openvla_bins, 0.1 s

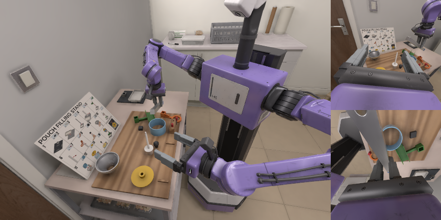R -37 -35 858, 12 67 73, -99 4 12, 20. L 10 114 509, -79 -28 54, 61 -41 68, 94. Base. Camera 710, -6 -78 -62

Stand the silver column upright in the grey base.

123 125 133 133 137 138 0 128 128 128 128 128 128 255 128 128 128
